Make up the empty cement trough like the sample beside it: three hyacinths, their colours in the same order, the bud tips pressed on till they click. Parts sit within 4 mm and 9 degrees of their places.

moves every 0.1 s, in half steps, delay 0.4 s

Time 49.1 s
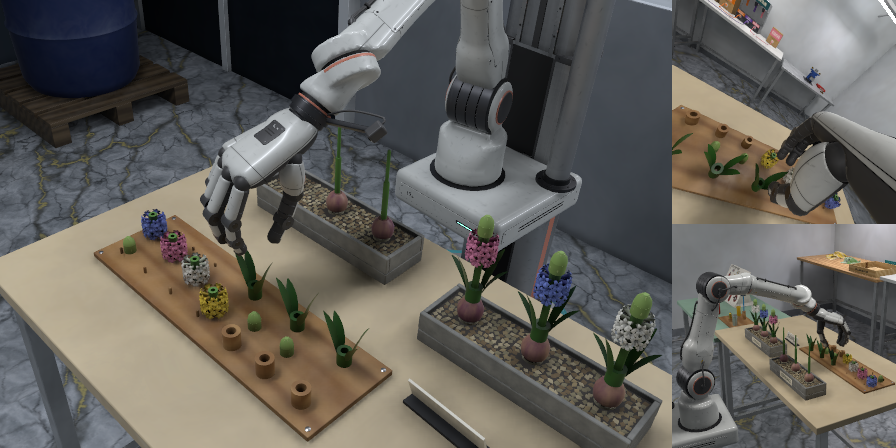C536 R473661460488599493417486446042t521535676i530598678m506598678r482599673l461602655e564576568

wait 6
R501498504
hold
hold
hold
R500506500
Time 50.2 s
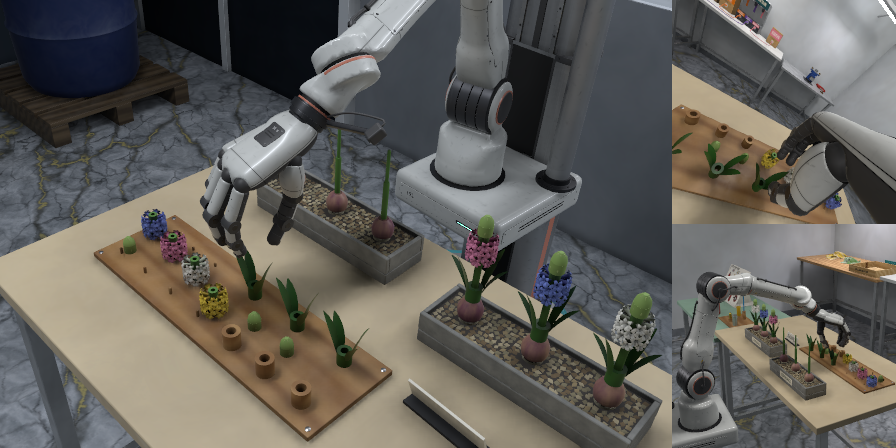C536 R472661460488599493417486446042t521535676i530598678m506598678r482599673l461602655e564576568

R500516497
R501534496
R501546499t500501500i500497500m500498500r500497500l500497500
R501554501t500504500i500495500m500495500r500494500l500495500
R500554503i500495500l500495500
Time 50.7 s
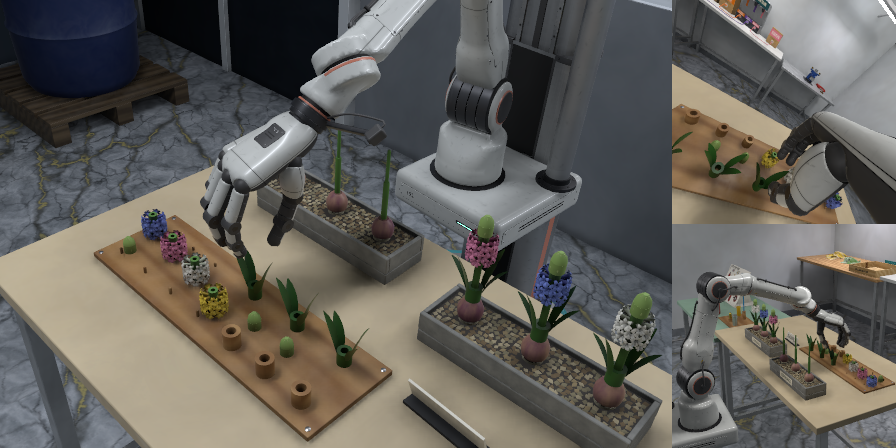C536 R472662460488599493417486446042t521535676i530598678m506598678r482599673l461602655e564576568

R500548503i500496500m500495500r500496500l501495500
R500544503t500503500
R501528501
R503518503i500498500r500495500l500495500
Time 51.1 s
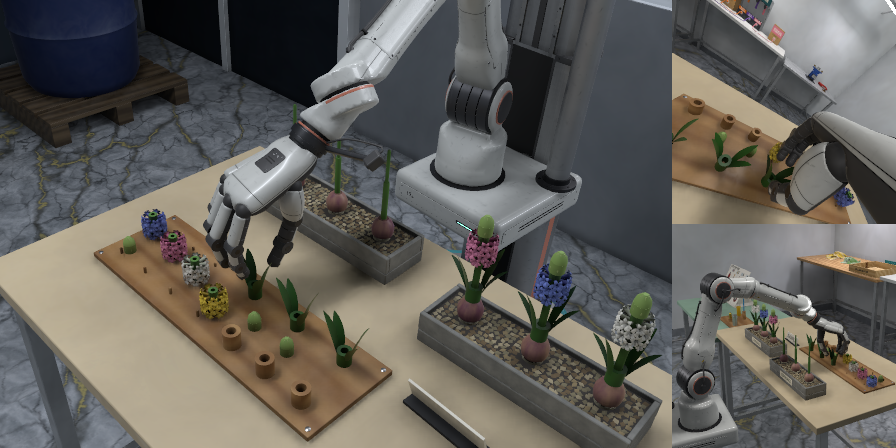C536 R472673459488599493417486446036t521537676i530594678m506595678r482595673l460598655e562577565

R501508501i500498500m500498500r500497500l500498500
R500504503t500503500i500495500m500495500r500494500l500495500
Rt500504500i500495500r500494500l500495500
Ri500495500m500495500r500494500l500495500
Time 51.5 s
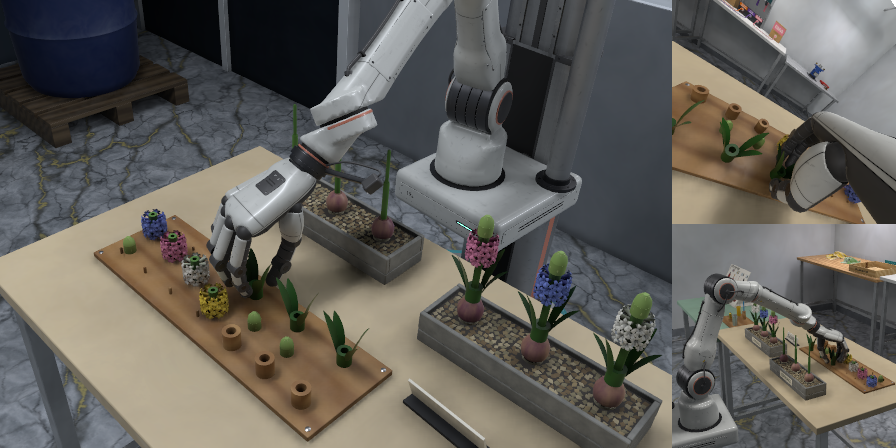C536 R472681459488599493417486446029t522541676i530591678m506591678r482592673l461594655e559578562

Rt500504500i500494500m500495500r500494500l500495500
Ri500500499m500495500r500494500l500495500
Rt500504501i500501500m499500500r500494500l500495500
Rt499500500i500497499m500499499r500498499
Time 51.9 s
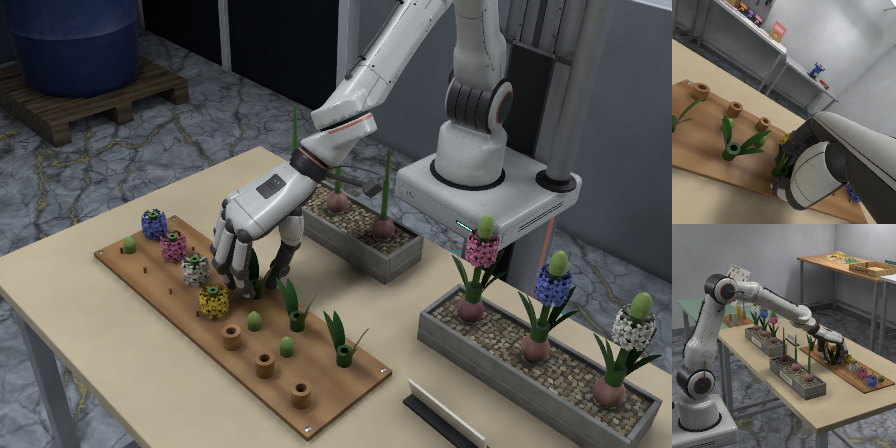C536 R472683459488599493417486446023t522543676i530587678m506587678r482585673l461589655e559579562

Rt500504499i500494500m500498499
Rt500507497i499493498m500496498r500501500
Rt501509497
R500488503t500505498i499496498m500498499
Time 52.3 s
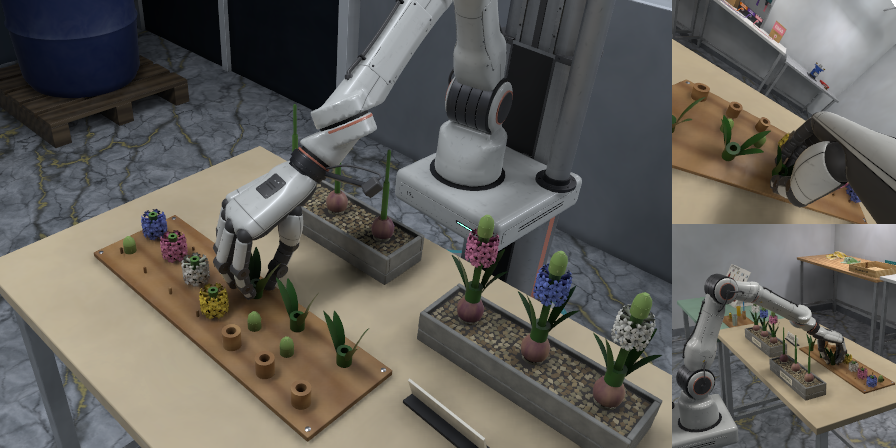C536 R472683459488599493417486446017t522547677i530586678m505584678r482577673l461582655e559579562

R501472504t500505499
R504450504i500496499
R509432506t501504499
R523416514t501505499
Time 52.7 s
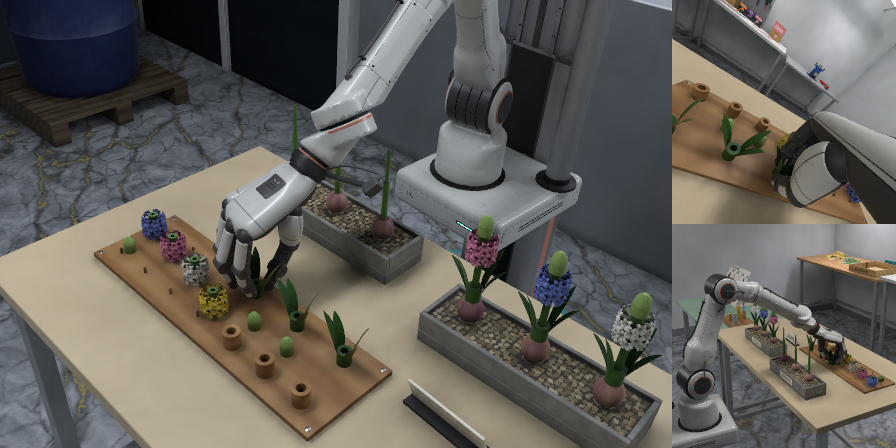C536 R472683459488599493417486446014t522548676i530583678m505583677r482578673l461581655e559579562

R538410524501498499500
R551412530
R560418533501498499500t501506498i500496499
R567424537503496497500t501507498i500495499m501498500
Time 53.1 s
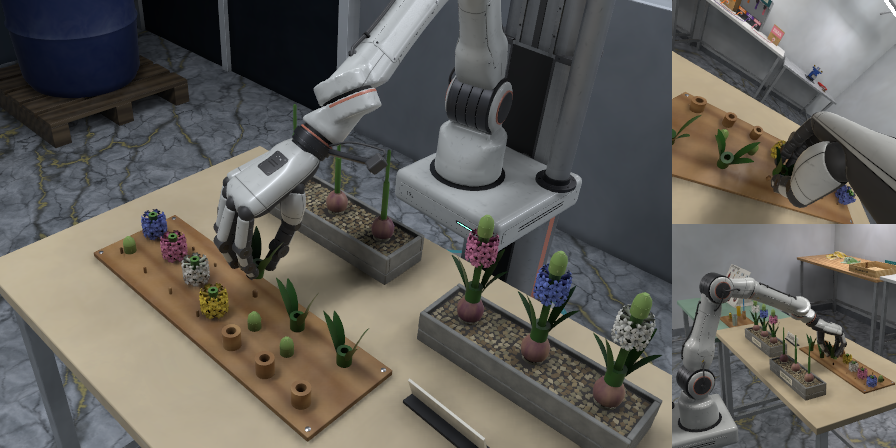C536 R473673460488599492417486446014t521548676i530583678m505583677r482578673l461581655e562577565

R570428540
R573432540501498496500t501508498i499494498m500496499r500499500l500499500
R574434541501498496500l500498500
R577436544
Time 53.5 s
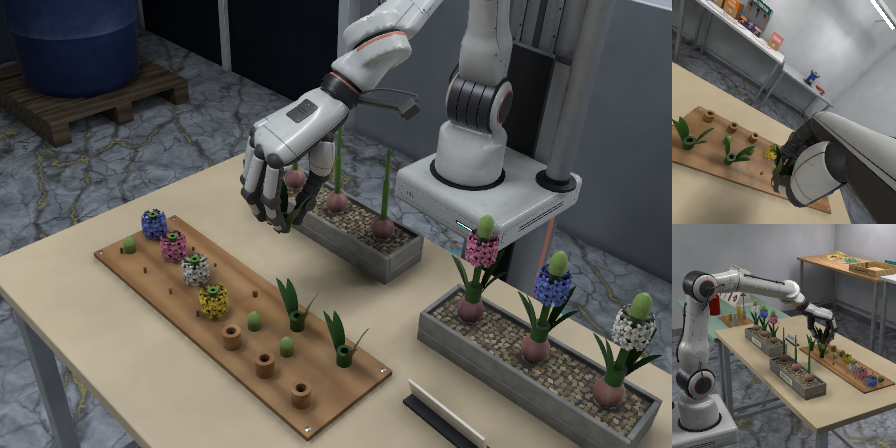C536 R486652466488599492418486445013t521548676i530583678m505583677r482578673l461581655e571573577

R577442544503498497500
R568448539
R557458533503498497500
R541472524
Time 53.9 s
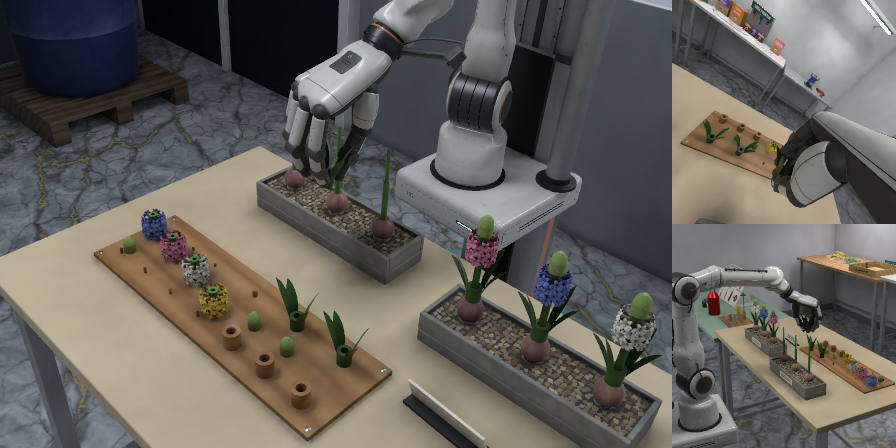C536 R502637475490599492419487443012t521549676i530582678m505582678r482577673l461579655e581572592

R523484514
R510494507
Rt501507498i500495499
R501500501t501505499i500496499m500498499
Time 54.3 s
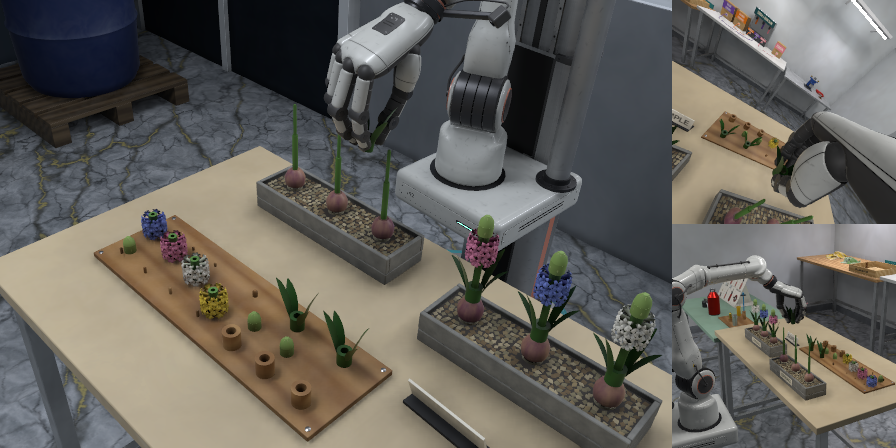C536 R516627483490599492419487442012t521549676i529582678m505582678r482577673l461579655e586574605

R500498503501500499500
R499498501
hold
hold
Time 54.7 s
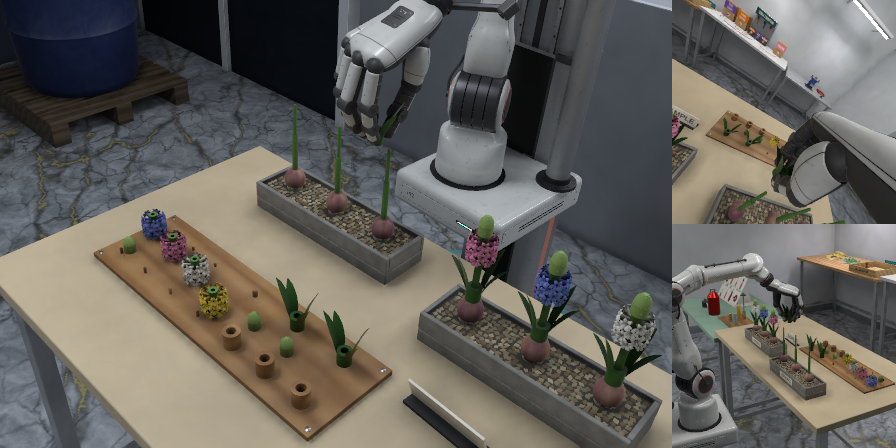C536 R519625484491599493419488442012t521549676i530582678m505582678r482577673l461579655e587575608

hold
hold
hold
R499500501
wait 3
R510502507
R519504512
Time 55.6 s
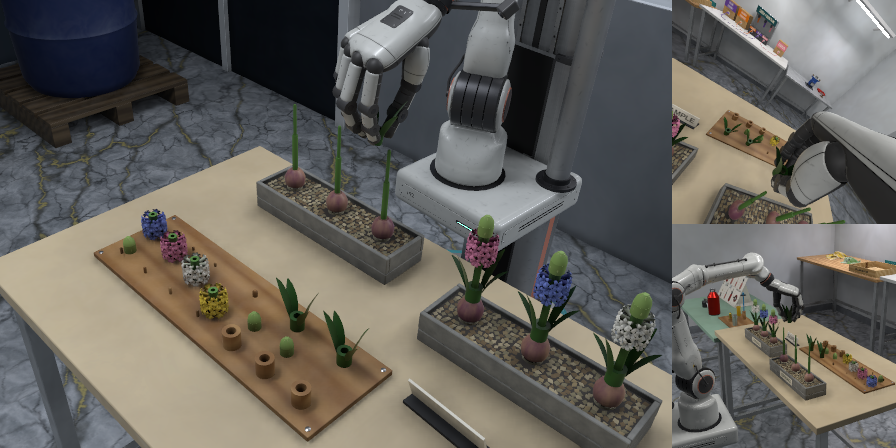C536 R518625484491599494419489442012t521548676i530582678m505582678r482577673l461579655e587574607

R527508518
R529512519
R517518514m501499500
R506520506t502507498
R501520501t502506499
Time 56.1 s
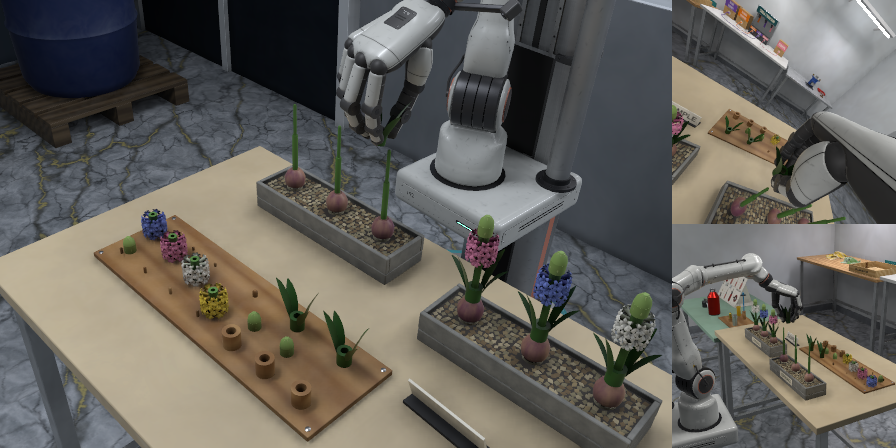C536 R520626485491599494419489442012t521548676i530582678m505582678r482577673l461579655e587575609

R499524501
R499538501
R499552501
R500556503
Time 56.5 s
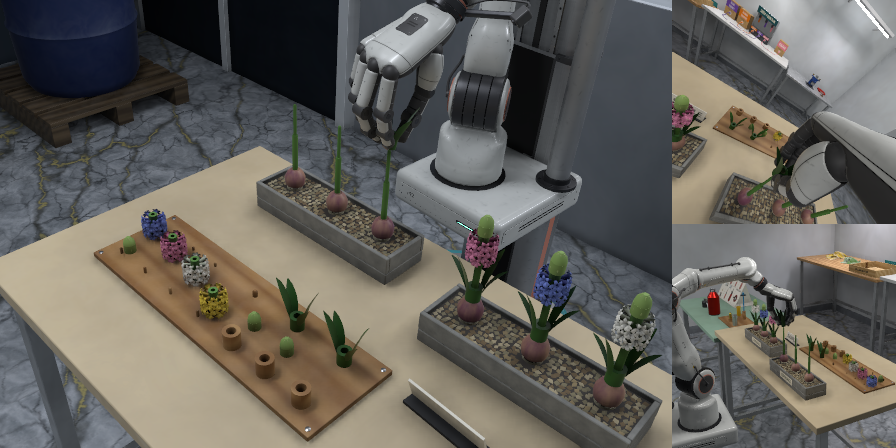C536 R525630488491599494419489442013t521548676i530582678m506582678r482577673l461579655e587576613

R500554503
R501552501t501507498i500495499
R500554500t501506498i500496499
R499558501
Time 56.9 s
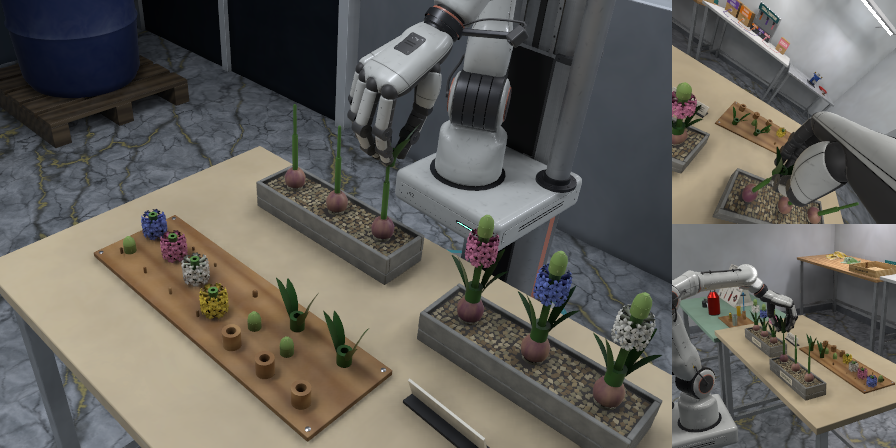C536 R524638488491599494419489442013t522548676i530582678m506582678r482577673l461579655e587576613

R499562501
R499550501
R500536503
R500522503t501507498i499495498m500497499
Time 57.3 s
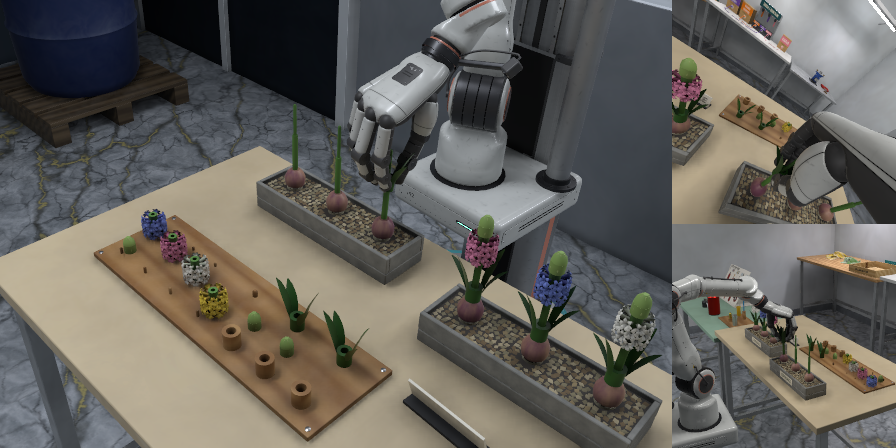C536 R525649488491599494419489442012t522549676i530582678m506583678r482577673l461579655e587576612

R500514500t501506499
R500506500
Ri500496499m500498499
Rt501508498
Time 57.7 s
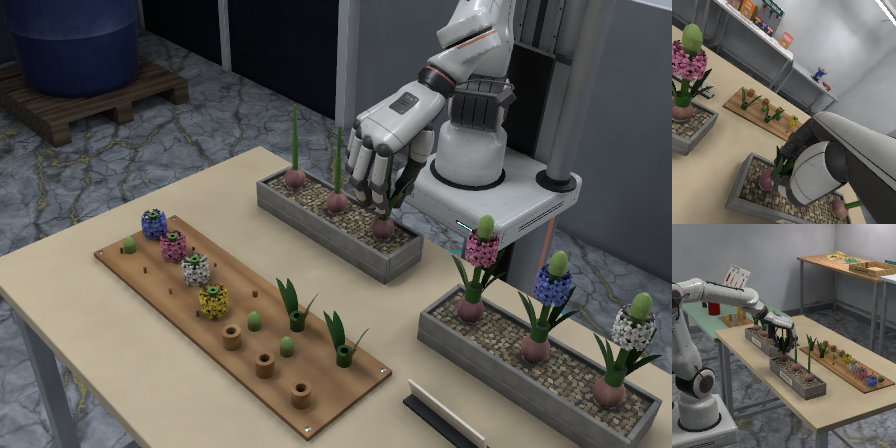C536 R524662488491599494419489442014t522548676i530582678m506583678r482577673l461579655e586575610

Rt501509498i500495499
R499502501t501510497i499494498m500497499
R499504501
R499506501
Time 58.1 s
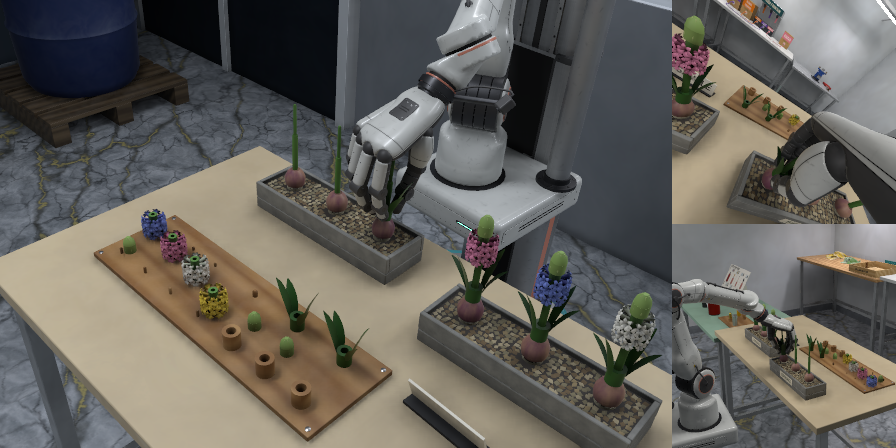C536 R525663488491599494419489442014t522547677i530582678m506583678r482577673l461579655e586575609

Rt501508498i500493498m500496498
hold
hold
R500502503t500504499i500497499m500498499
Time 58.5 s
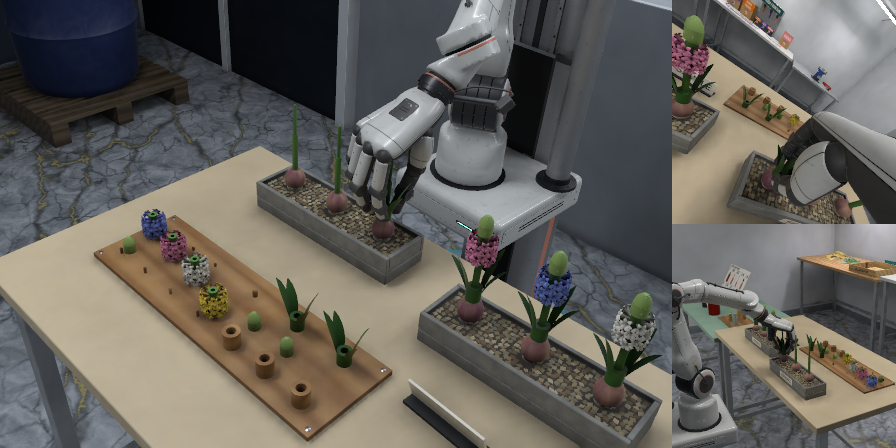C536 R525664488491599494419489442014t522548676i530583678m506584679r482577673l461579655e586575609

R500500503t500501500i499500500m500500501
Rt500499500i500501500m500501500r500501500l500501500
R500500500t500499500i500502500m500502500r500502500l500502500
Rt500498500i500502500m500502500r500503500l500503500
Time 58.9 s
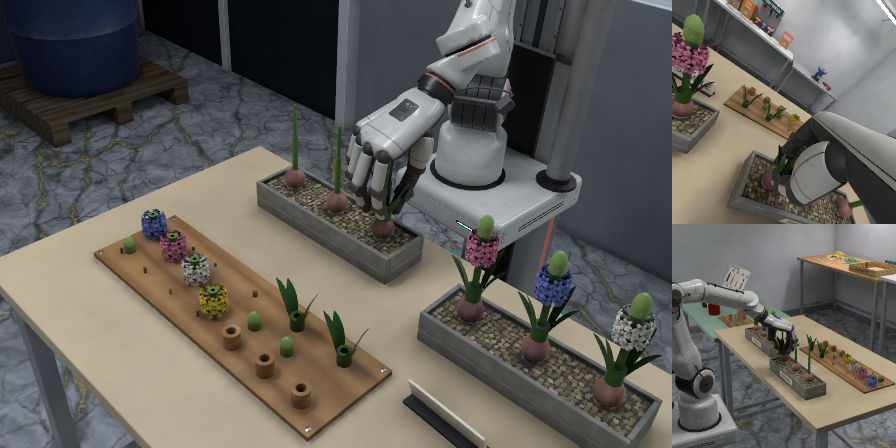C536 R524664488491599494419489442013t522548676i530582678m505583678r482577673l461579655e586575609

Rt500497500i500503500m500503500r500504500l500504500
Rt500492500i500509500m500509500r500513500l500510500
Rt500491500i500511499m500510499r500517500l498517500
Rt500494500l499515500
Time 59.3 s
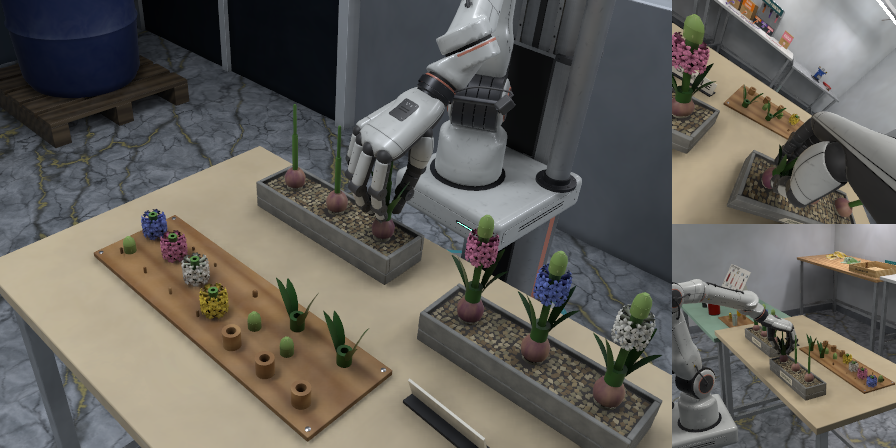C536 R525664488491599494419489442016t522547676i530584679m505585679r482577673l461579655e586575609

Rl501509500
R499496501i500501500
R499488501m501500500
R499474501
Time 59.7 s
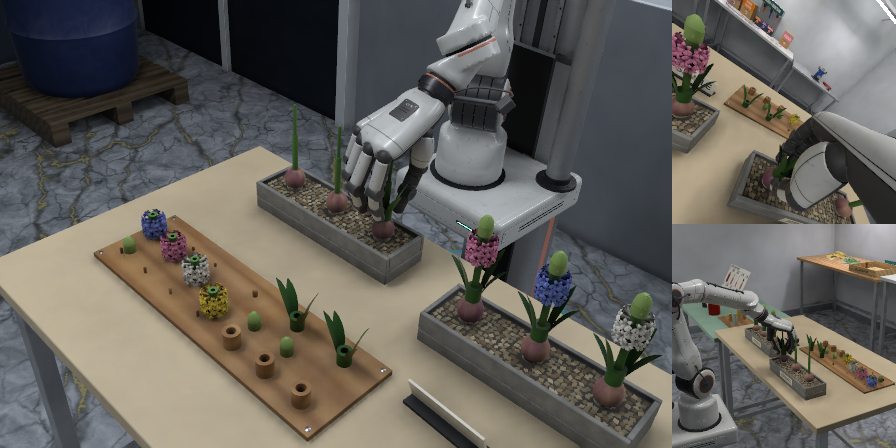C536 R525664488491599494419489442032t522539676i530593678m505594678r482591673l460591655e586575609

R499448501
R499426501
R500414500
R496416501t500496500i500503500m500503500r500504500l500503500
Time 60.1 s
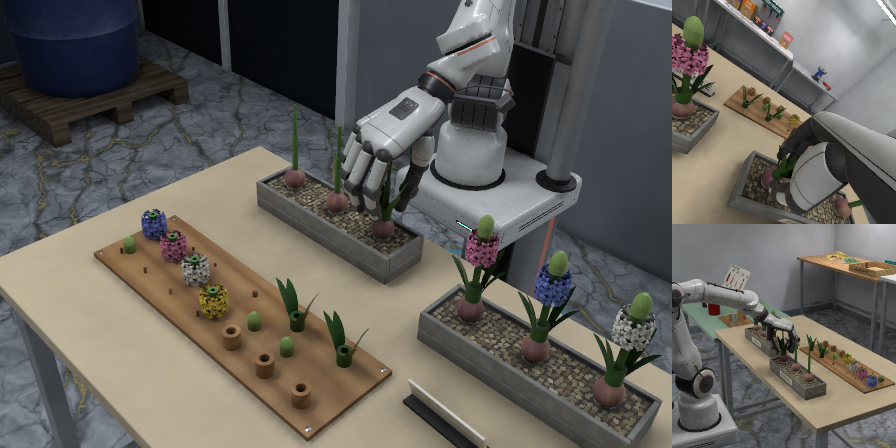C536 R525663488491599494419489442038t522537676i530597678m505597678r482597673l461600655e586575610

R480436506t500491500i500509500m500509500r500509500l500509500
R458464512i500508500l500508500
R429492512501498499500
R407512513503496497500
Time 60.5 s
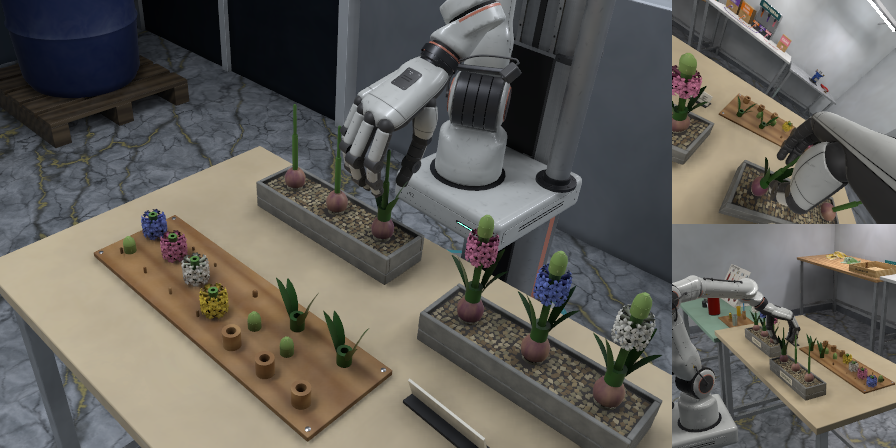C536 R524648488491599494419489442038t522537676i530597678m506597678r482597673l461600655e587576613

R397526508
R395534504501498499500
R397538497501498499500
R397542489501498499500
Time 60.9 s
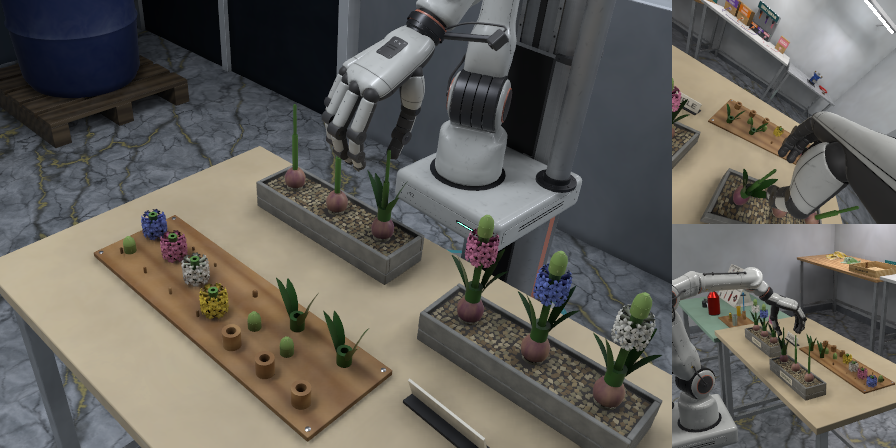C536 R516639490492599494420490441055t521529676i530605678m506605678r482605673l461608655e590575610

R401544481501498499500
R404546476501496499500
R405546472501496499500
R408546466501498499500
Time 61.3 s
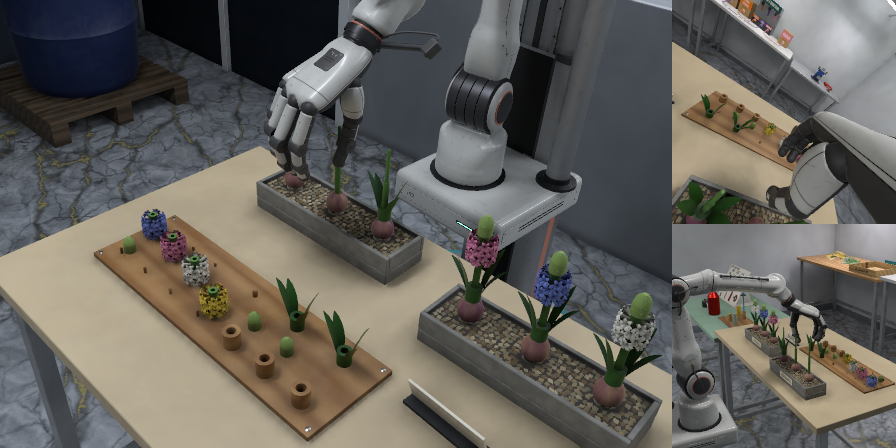C536 R493646490495600496421494439056t521528676i530605678m506605678r482606673l461609655e585573596

R412546459501498499500
R416548454
R427542454500498503500
R440536456500498503500
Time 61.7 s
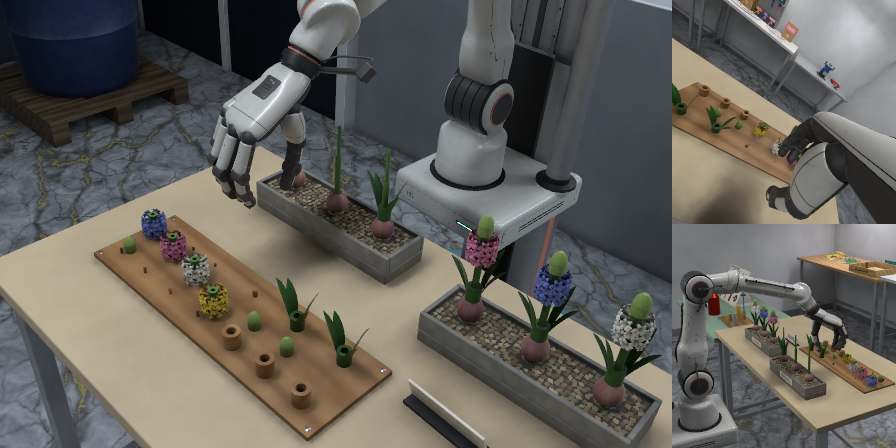C536 R474655486498600498423498436056t521528676i530605678m506605678r482606673l461609655e570573580

R461524468499500501500
R480514480
R491504492
R499500496
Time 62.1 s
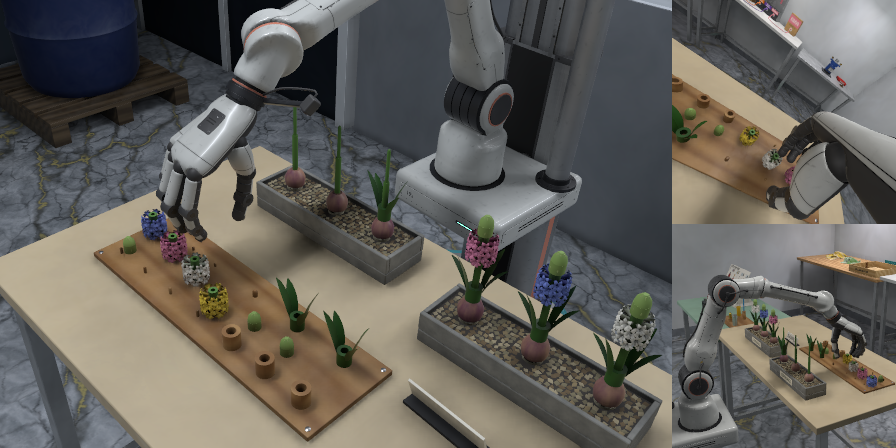C536 R453666476501600501424501435056t521528676i530605678m506605678r482606673l461609655e552579566

hold
hold
hold
hold
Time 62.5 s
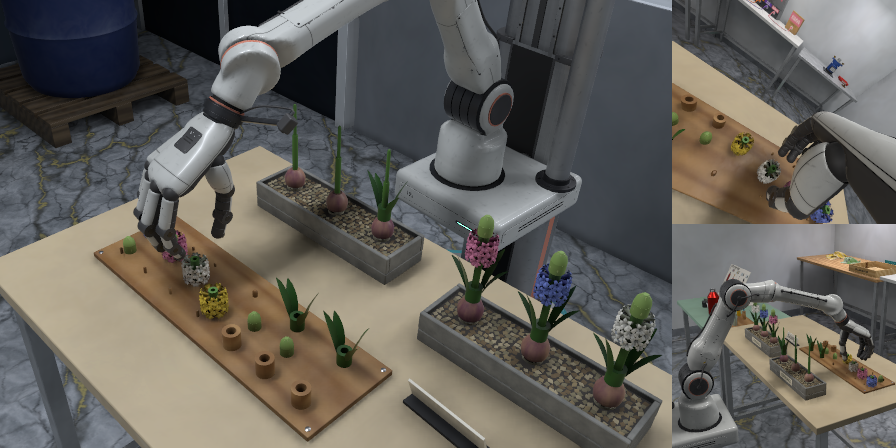C536 R447669471501600501424501435056t521528676i530605678m506606678r482606673l461609655e546583561

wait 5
R500502497
R498508490
R497522489
R500534492t500502500i500498500m500498500r500498500l500498500
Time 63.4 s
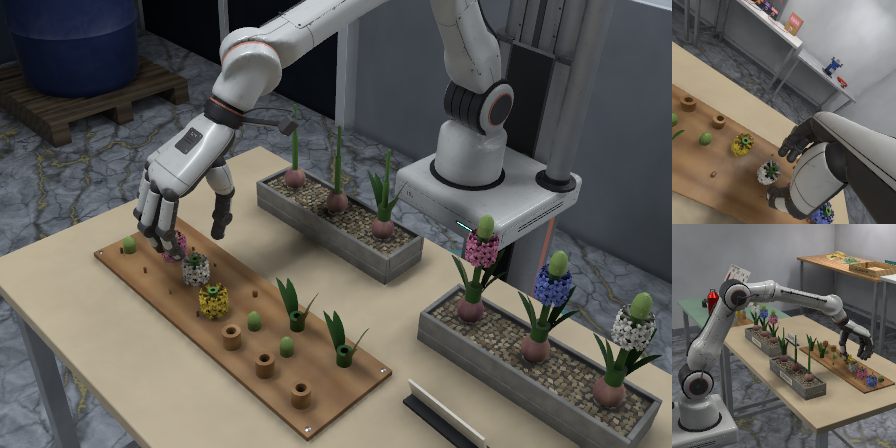C536 R447670470500600500424500435056t521528676i530605678m506605678r482606673l461609655e546583561

R501538496t500504500i500499500m500499500
R500534500t500501500i500499500m500498500
R500522503t500502500
R501512501i500498500m500497500r500497500l500498500
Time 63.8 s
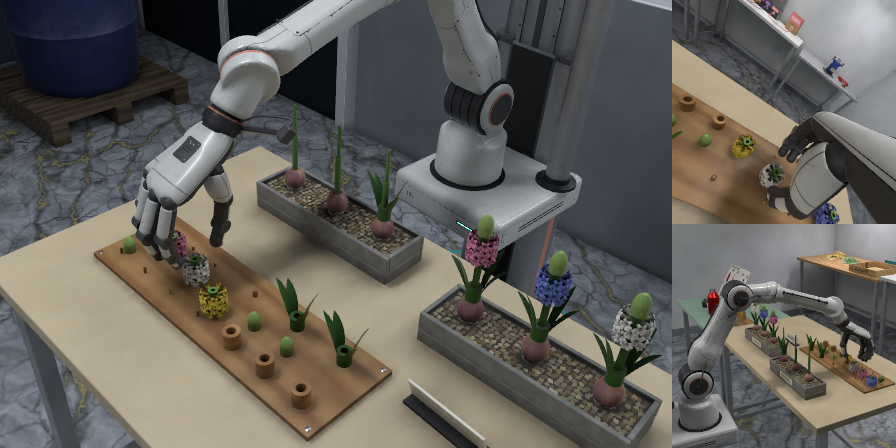C536 R447672468500600500424500435056t521528676i530605678m506605678r482606673l461609655e545584560

R501506501t500504500i500496500m500495500r500495500l500496500
R501504501i500496500m500495500r500495500l500496500
R501502501t500504500i500496500m500495500r500495500l500495500
Rt500503500i500496500m500495500r500495500l500495500
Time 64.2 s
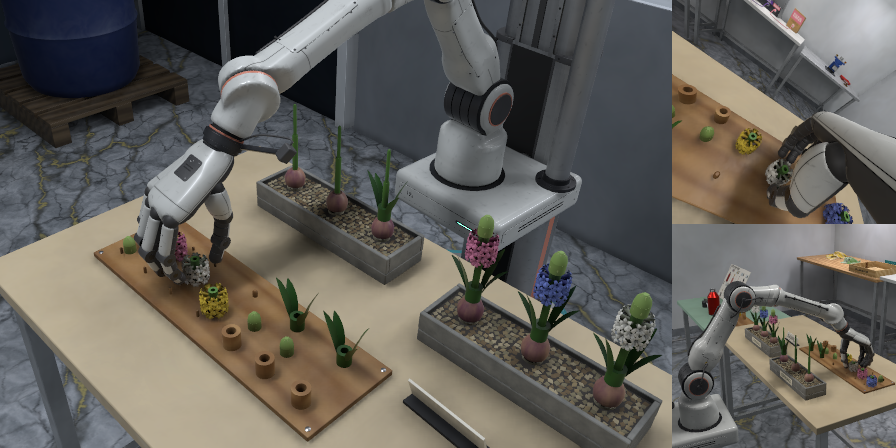C536 R447680468500600500424500435051t522531676i530604678m506603678r482604673l461607655e543586558

Rt500503500i500496500m500495500r500495500l500495500
Rt499504500i500496500m500495500r500495500l500495500
Rt499499500i500496500m499500500r500495500l500495500
Ri500496500r500495500l500494500
